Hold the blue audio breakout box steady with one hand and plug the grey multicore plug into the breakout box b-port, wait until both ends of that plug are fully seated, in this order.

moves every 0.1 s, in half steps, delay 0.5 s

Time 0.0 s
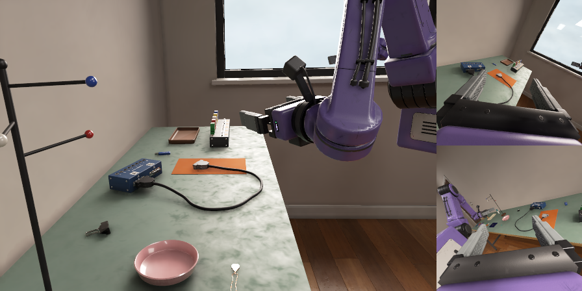C518 R602517532419507442447532578094e731510560 L524538408463507593591481537094e568466400

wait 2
L494502502
L483508506499498498500
L468514512497498497500e490504502
L455520517494496496500e488506502
L443526523493496494500e484508504
L430534530491494493500e479512506
L418542539488492491500e475514507
L409550548486490490500e474516510
L400556558484490491500e470518511
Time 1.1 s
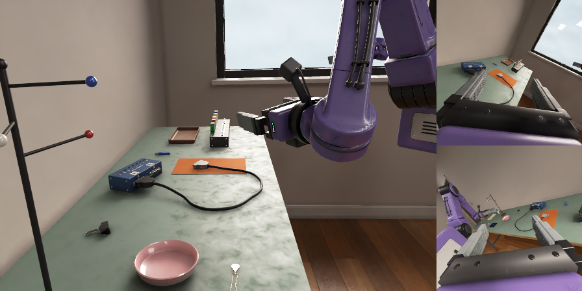C518 R602517532419507442447532578094e731510560 L520539409463508592590481538094e566467400

L396562566481488490500e468522512
L392564576478488491500e466524512
L392568584476486492500e466524512
L391568591475484494500e466526512
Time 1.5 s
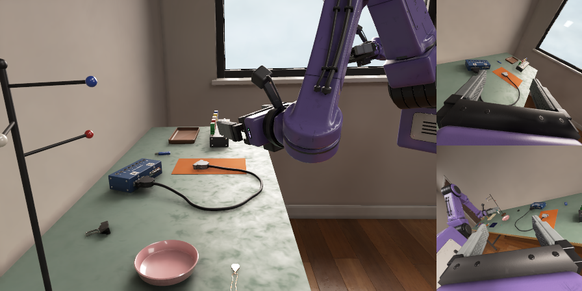C518 R602517532419507442447532578094e731510560 L509545414461514591588479542094e562469401

L395568596473484495500e466528512
L399562601471482496500e466530512
L404556604471482496500e468530512
L410546603471480496500e470530511
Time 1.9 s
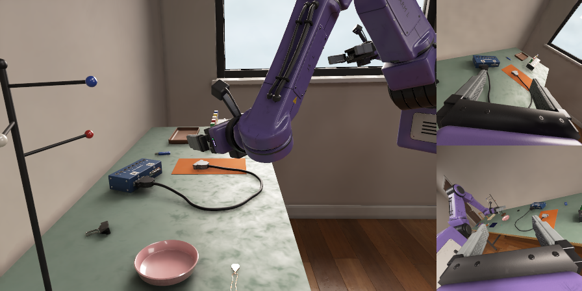C518 R602517532419507442447532578094e731510560 L491555425457526587585479548094e556473402

L418538601471480496500e472530510
L426526595471478496500e474530510
L434516588473476495500e475530507
L444504578475476494500e476530505
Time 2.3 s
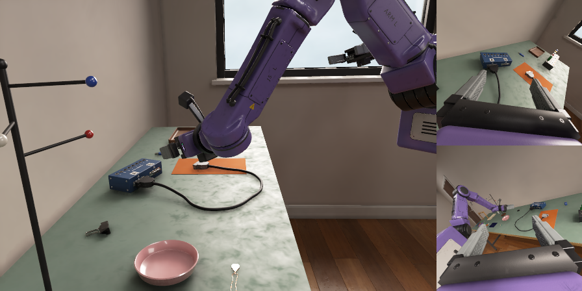C518 R602517532419507442447532578094e731510560 L473566441451539578580484558094e550478404

L453496569476474494500e478530504
L459486558478474491500e482526502
L468480546481474488500e482526502
L475476537483476487500e484524502
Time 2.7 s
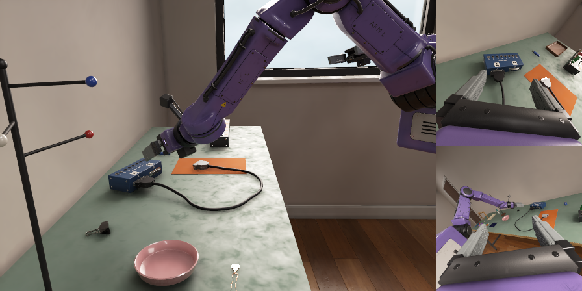C518 R602517532419507442447532578094e731510560 L460572458444552565573493568094e545484405

L482472526486476486500e485524501
L487474517488478485500e487522500
L493474511490480484500e489520500
L498474507492482484500e490518497
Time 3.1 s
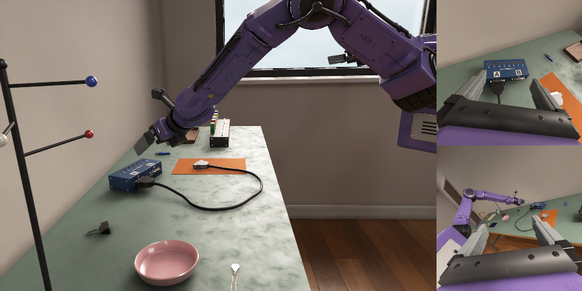C518 R602518532419507442447532578094e731510560 L451572469439562549562500578094e542489405

L501476504494484485500e493514498
L503480501495486487500e493512498
L504484499496490489500e496510500
L502488499497492492500e496508500
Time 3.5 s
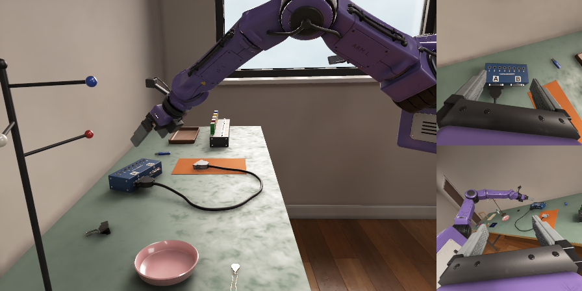C518 R602518532419507442447532578094e731510560 L448568473439571535551502586094e540493405

L502492499498496494500
hold
hold
hold
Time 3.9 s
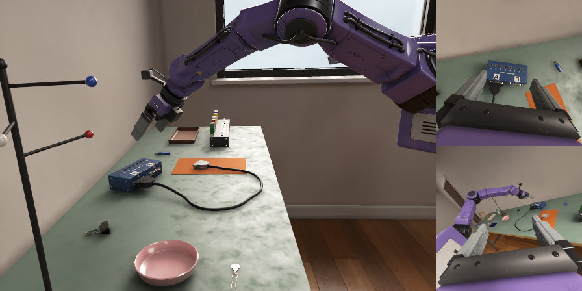C518 R602517532419507442447532578094e731510560 L448564474442577527543501590094e539495405

hold
L492508503503500501500
L482520509504500505494
L466540517506500511500
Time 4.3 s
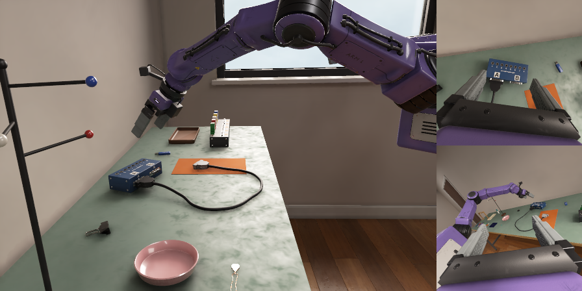C518 R602517532419507442447532578094e731510560 L449563474444579525541500591094e538495405

L450556525506500517496
L436570530509498520500
L428578535510500522495
L426580536510500522500
L430576534510500522500
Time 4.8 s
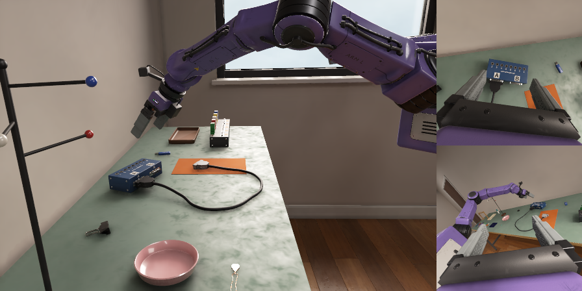C518 R602517532419507442447532578094e731510560 L447565474443578526541500591088e537497407

L437568532509500518500
L448560528507500512500
L457548522
L465540515502500506500
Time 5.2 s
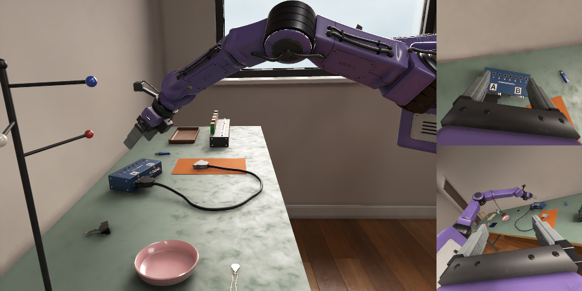C518 R602517532419507442447532578094e731510560 L436576479435570529540500591079e533507417

L474528510
L482520504
L491512503
hold
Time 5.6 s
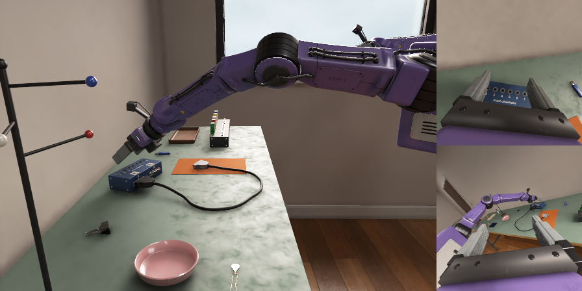C518 R602517532419507442447532578094e731510560 L426587484429563531540500592079e531521427

hold
hold
L500498500
hold
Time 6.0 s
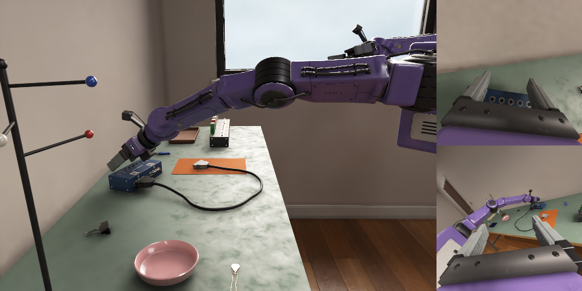C518 R602517532419507442447532578094e731510560 L422592486428562532540500591079e531529431

L502500499
L505502496499500498500
L514504493
L526504484499498496500
L540506477497496492500
L556508467496494489500
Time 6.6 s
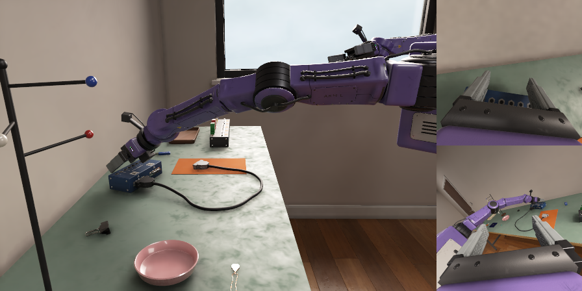C518 R602517532419507442447532578094e731510560 L422592486428561532540500591079e531530431

L568510458495490487500
L574510452495486487500e511414479
L576510451494484485500
L578510452494484485500
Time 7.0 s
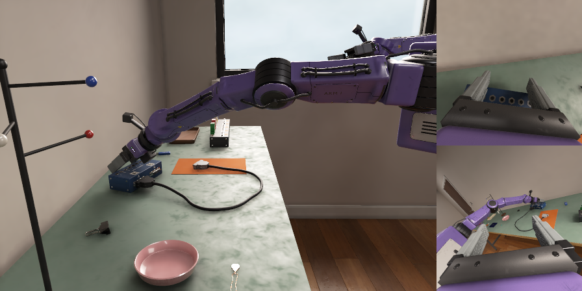C518 R602518532419507442447532578094e731510560 L424593485428562531540500592079e531524428

L581512453494484485500
L582512455494484485500
L580514458494484485500
L583514459496484484500
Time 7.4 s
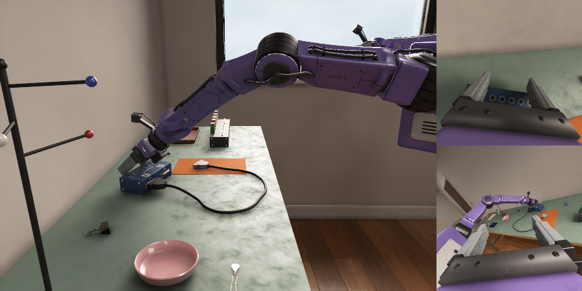C518 R602518532419507442447532578094e731510560 L435593479430567526535500594078e532510424

L584514461496484484500
L582514463496486484500
L577514467497486486500
L572514469498488488500e515472482
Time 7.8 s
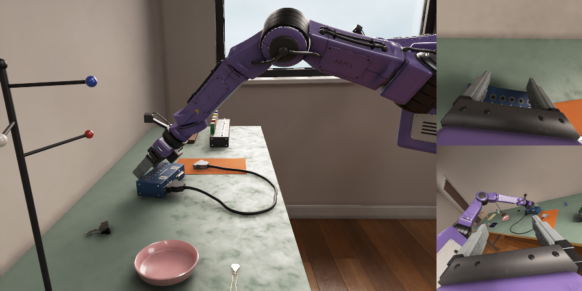C518 R602517532419507442447532578094e731510560 L447593472434572519527500596078e535501418

L562516473498490488500
L546514481498492490500
L527514488
hold
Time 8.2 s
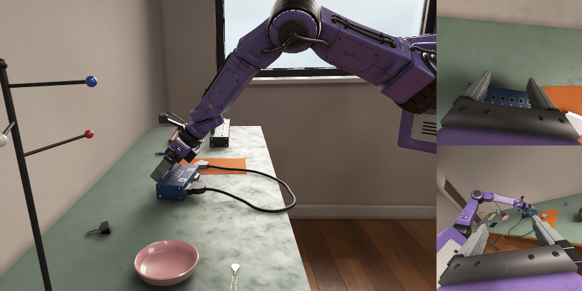C518 R602518532419507442447532578094e731510560 L459593466437577512519500598078e537495413

hold
L506508498
hold
hold
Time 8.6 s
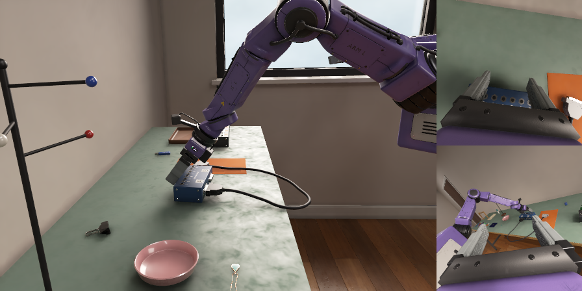C518 R603517532419507442447532578094e731510560 L469594463440580509514500599079e539492411

hold
hold
L503498501
L502488506
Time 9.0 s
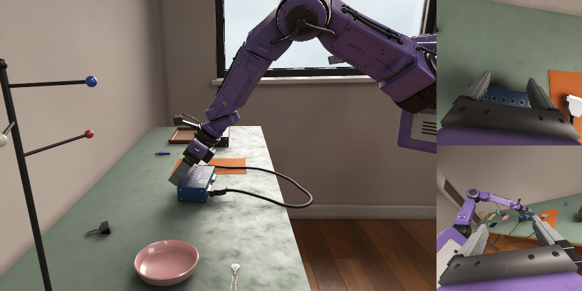C518 R602517532419507442447532578094e731510560 L469594462441580508514500599078e539492411

L504470518
L508452533499502498500
L524450559499504498500
L537458584499508498500
L552472607499512498500
L559486619499516498491
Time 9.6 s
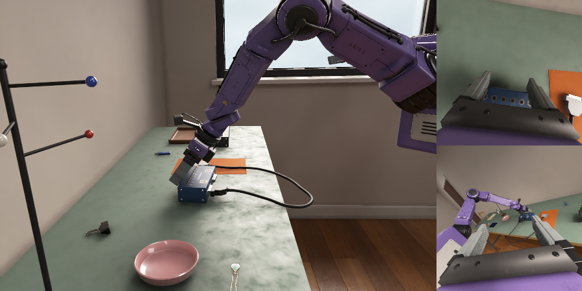C518 R602518532419507442447532578094e731510560 L470593463442581508513500599079e540491411

L561498627501516497500e507498578
L561508625501516497491
L554520612501512497500
L545528592500510500500
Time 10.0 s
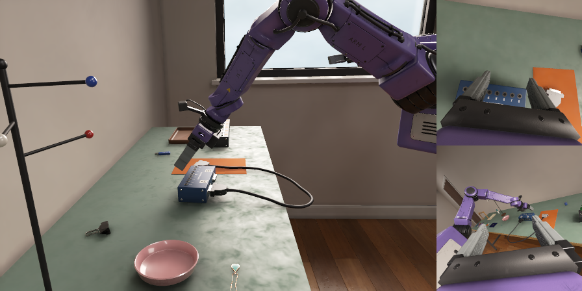C518 R602517532419507442447532578094e731510560 L475585475442581510517500599079e542487416

L530528564
L519524540
L509514520502502499500
hold
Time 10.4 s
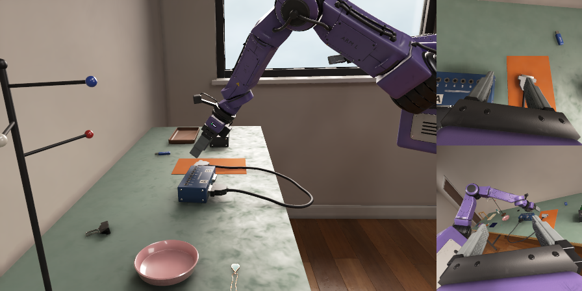C518 R602517532419507442447532578094e731510560 L484586495445582514525500597066e543487429

hold
hold
hold
hold
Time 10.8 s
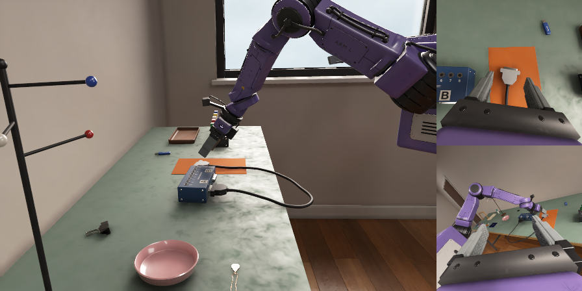C518 R602517532419507442447532578094e731510560 L488590504445582516528501596066e543490437

hold
L496508500
L494518500500500500490
L490532502
L488542502499498503500
L488546502
L492544503
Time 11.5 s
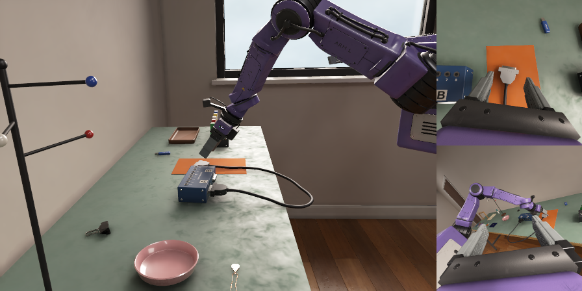C518 R602517532419507442447532578094e731510560 L488591504445582516528500596066e543491437

L496534501500500500500
L500526500
hold
hold
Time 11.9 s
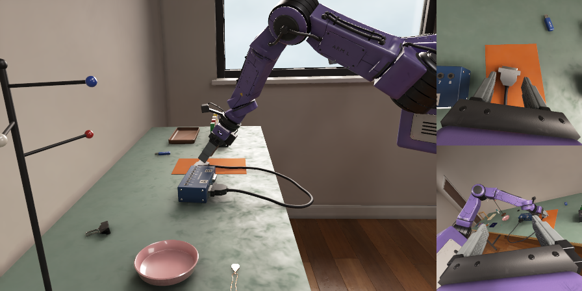C518 R602517532419507442447532578094e731510560 L486597505444582515528501596056e541495439

hold
hold
L500500500500500500460
L500500500500500500460
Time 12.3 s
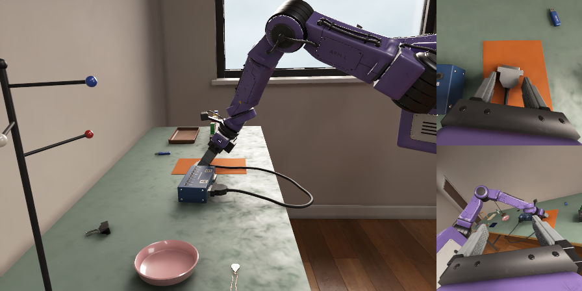C518 R602517532419507442447532578094e731510560 L486602505444582515527501596056e540498441

L500500500500500500460
L500500500500500500490
L500500500500500500490
L500500500500500500490
hold
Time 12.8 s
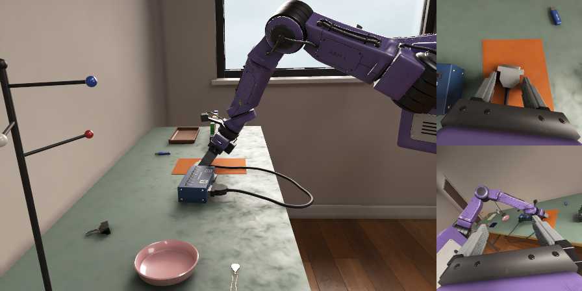C518 R602517532419507442447532578094e731510560 L486602505444582515528501596039e540498441

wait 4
L503494501
L507488502
L519476506
L536470510
L563470520
L588476525500502500500e531462521
L612486531
L624494535
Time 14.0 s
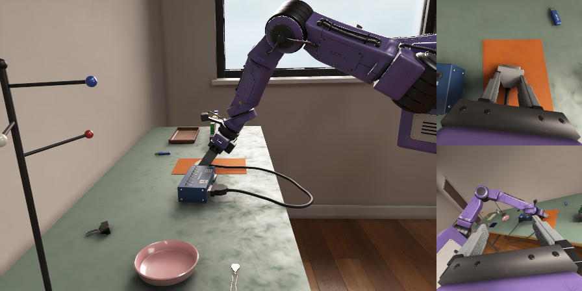C518 R602517532419507442447532578094e731510560 L487601505444582515527501596039e541497441

L629500538499502498500
L626504537
L612510533499504498500
L593518528
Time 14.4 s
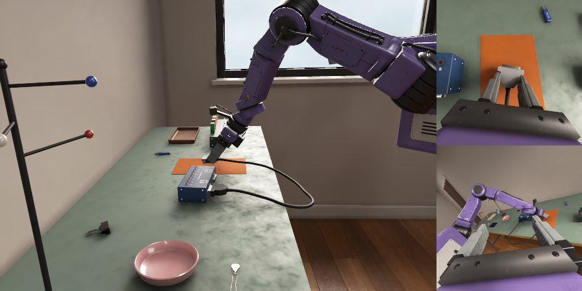C518 R602517532419507442447532578094e731510560 L497596508444582516528500596039e545491443

L569526519
L548530514e518514536
L529528509
L517520506
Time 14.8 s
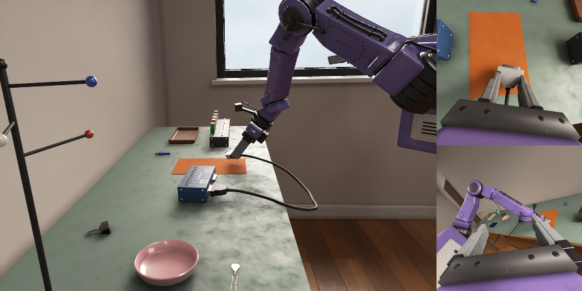C518 R602517532419507442447532578094e731510560 L518596515445582516529500596039e551489451

L510512503
L504506500502500499515
L502502499502500499509
hold
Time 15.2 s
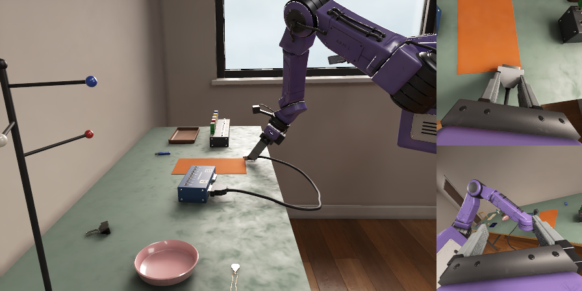C518 R602517532419507442447532578094e731510560 L529600518445582517530500595039e554490457

L500500500500500500500
hold
hold
L500500500500500500504
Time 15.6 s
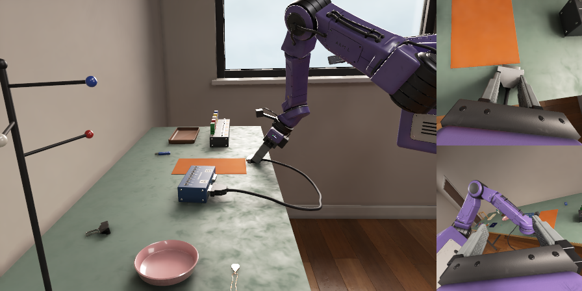C518 R602517532419507442447532578094e731510560 L531602519445582517530500595053e554491458

hold
hold
hold
R496502500502502499500 L500496500500500500519
R487508499504506499500 L500490500
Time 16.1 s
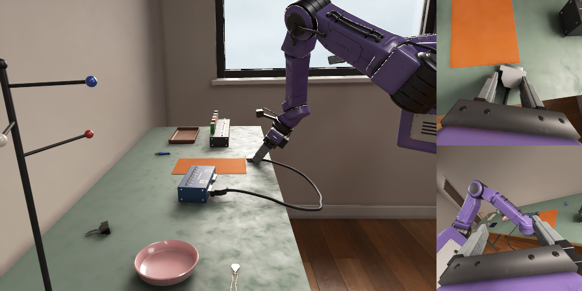C518 R602517532419507442447532578094e731510560 L531603519445582517530500595048e554491458

R473518497509516497500 L499478498
R456530495517524494500 L497462497500502500500
R443538495523534492500 L490448491500508500500
R434546494524538491500 L480442482500516500500
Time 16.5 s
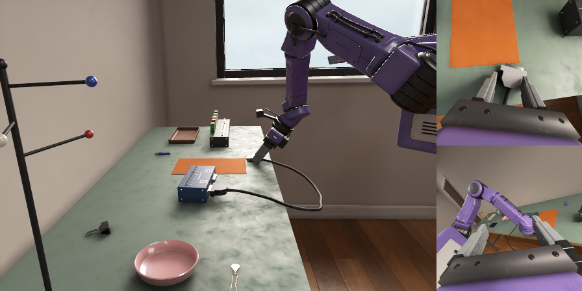C518 R602517532419507442447532578094e731510560 L531603519446582517530500595065e554491458

R430548494526542490500 L469448469500526500500
R428550495526542490500 L458458456500536500500
R428550495528542490500 L451466448500544500500e475468403
R430550496528542490500 L447470443500548500500
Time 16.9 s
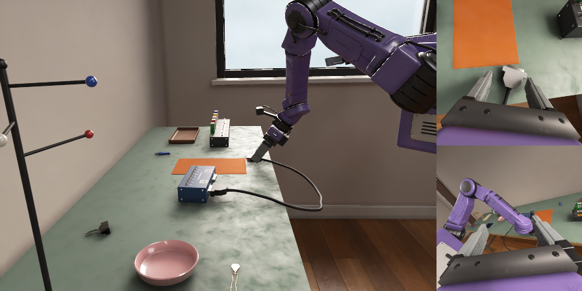C518 R597521531414512450455528585094e727506561 L531599519446582518531500595071e554488455

R430550494525540487500 L446472441500548500500
R431556493521538482500e365422475 L446474441500548500500
R428564490514534476495e354418458 L448474440500548500500
R428574488505528468500 L448476440500550500500
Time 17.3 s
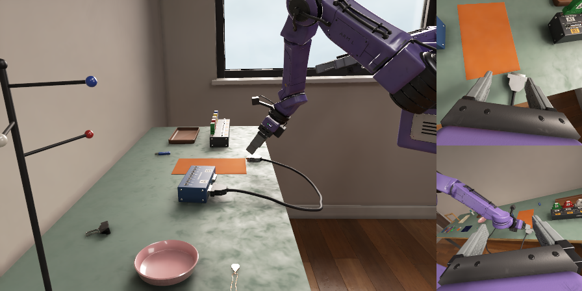C518 R586529530406522473477517596094e715499563 L526590513449582526545500589071e551482441

R427582486498524460490 L448476440499550498500e552450496
R429588486492522456500 L446476441500548500500e582436568
R429590488490520455496 L441470445503548503505e577448587
R431592487489520453500 L445476443501548504500
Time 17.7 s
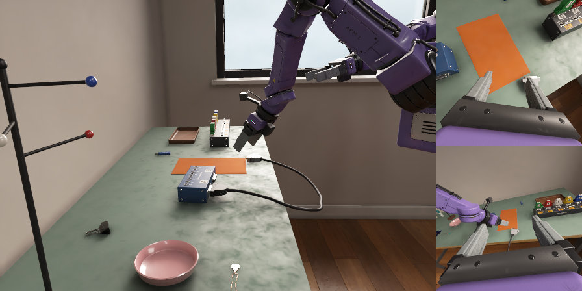C518 R574537529405532498499504600094e695487561 L517585504458582539568500573071e549479424

R431590485489520453496 L447488438500550500507
R427588480490520455500e376514405 L447500432499550498500
R425584476488520455496 L445506431499550498506
R428586478488518455500 L447510432499550498500
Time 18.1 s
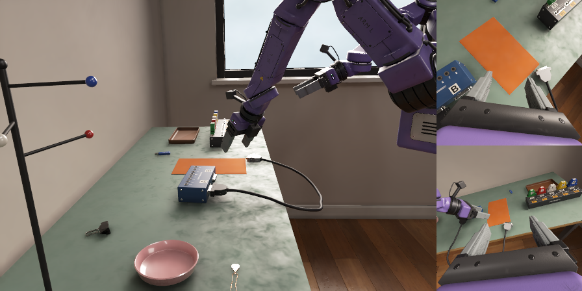C518 R562551527415552510514503599080e671477549 L508582493471582549586500552071e558470427

R433588480485518454496 L449510436498548501505
R435588479486516456500 L449510436498548501500
R439584478487514460500 L451514437500542500500
R445576478490512467500e426624467 L455518440500534500500
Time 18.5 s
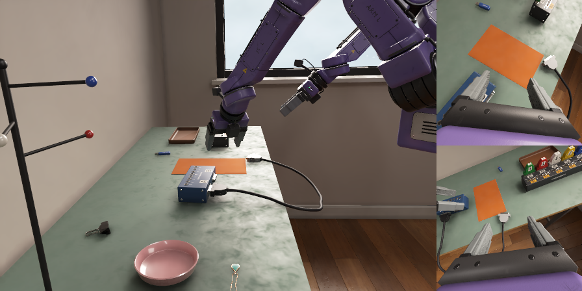C518 R550566525433573515526503597072e651478533 L499580483485582556597500526087e556472429

R460562483494508479500e444608474 L463520452500522500500
R473546491498506488500e468580482 L473518467500512500500
R487530499499504496497e485548493 L485512482
R494514500500502500497
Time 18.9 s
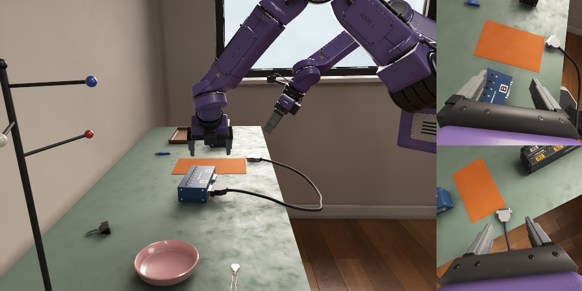C518 R539580522456588515537502593068e634497530 L491581473501582557600500498092e548480424

hold
L500500500
hold
hold
